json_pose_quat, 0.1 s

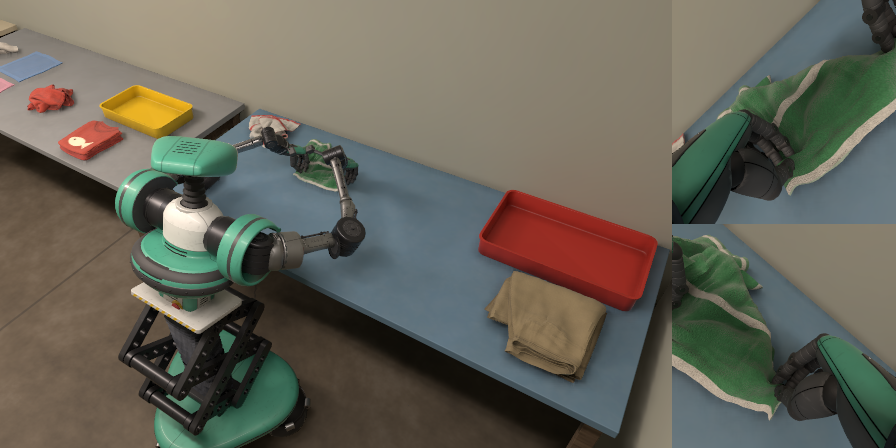R 690 -111 45, -1 7 -100, 100 10 0, 0, tips 14 45 122, 22 56 126, 4 52 125, -12 47 122, -27 49 109. L 689 80 16, -1 -7 -100, -97 23 0, 0, tips 18 -46 120, 22 -62 125, 3 -59 124, -13 -57 122, -28 -60 109. Base. Camera -620 -976 1296, 60 41 -68, 54 -84 -3
{"right": {"position": [0.690, -0.111, 0.045], "rotation": [0.026, -0.672, -0.740, -0.023], "gripper": 0.000, "thumb": [0.014, 0.045, 0.122], "index": [0.022, 0.056, 0.126], "middle": [0.004, 0.052, 0.125], "ring": [-0.012, 0.047, 0.122], "little": [-0.027, 0.049, 0.109]}, "left": {"position": [0.689, 0.080, 0.016], "rotation": [0.024, 0.622, -0.782, 0.023], "gripper": 0.000, "thumb": [0.018, -0.046, 0.120], "index": [0.022, -0.062, 0.125], "middle": [0.003, -0.059, 0.124], "ring": [-0.013, -0.057, 0.122], "little": [-0.028, -0.060, 0.109]}, "base": [0.000, 0.000, 0.000]}

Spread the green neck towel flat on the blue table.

{"right": {"position": [0.691, -0.111, 0.044], "thumb": [0.021, 0.079, 0.100], "index": [0.019, 0.029, 0.113], "middle": [0.005, 0.040, 0.119], "ring": [-0.012, 0.048, 0.122], "little": [-0.027, 0.050, 0.109]}, "left": {"position": [0.687, 0.081, 0.013], "rotation": [0.025, 0.623, -0.782, 0.021], "thumb": [0.020, -0.072, 0.104], "index": [0.020, -0.039, 0.116], "middle": [0.004, -0.048, 0.120], "ring": [-0.013, -0.056, 0.122], "little": [-0.028, -0.057, 0.109]}}
